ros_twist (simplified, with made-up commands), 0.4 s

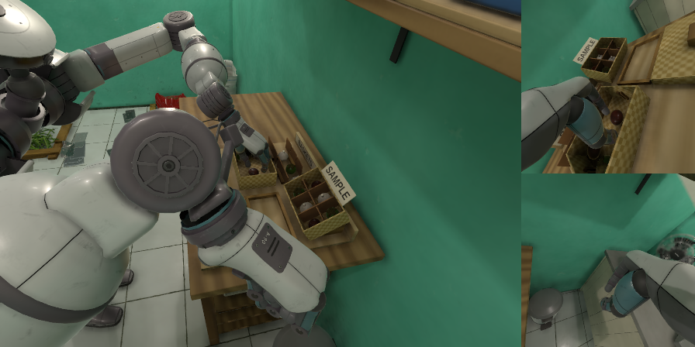R 756 -525 274, 0 0 -100, 86 -50 0, 4, tips 21 40 153, 24 76 154, 9 54 93. L 758 32 41, 18 12 -98, -85 51 -10, 23, tips 22 -28 153, 22 -88 155, 9 -54 92. Base. Camera 707 -678 649, 7 74 -67, 100 -5 6

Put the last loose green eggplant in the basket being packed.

right_twist: {linear: {x: 0.000, y: 0.000, z: 0.000}, angular: {x: 0.00, y: 0.00, z: 0.00}}
right_gripper: {position: 0.004}
right_thumb: {thumb_x: 0.000, thumb_y: 0.000, thumb_z: 0.000}
right_index: {index_x: 0.000, index_y: 0.000, index_z: 0.000}
right_middle: {middle_x: 0.000, middle_y: 0.000, middle_z: 0.000}
left_twist: {linear: {x: 0.004, y: 0.010, z: 0.000}, angular: {x: -0.04, y: -0.09, z: 0.08}}
left_gripper: {position: 0.007}
left_thumb: {thumb_x: -0.001, thumb_y: -0.016, thumb_z: 0.000}
left_index: {index_x: 0.002, index_y: 0.014, index_z: 0.000}
left_middle: {middle_x: 0.000, middle_y: 0.000, middle_z: 0.000}
cmd_vel: {linear: {x: 0.000, y: 0.000}, angular: {z: 0.000}}
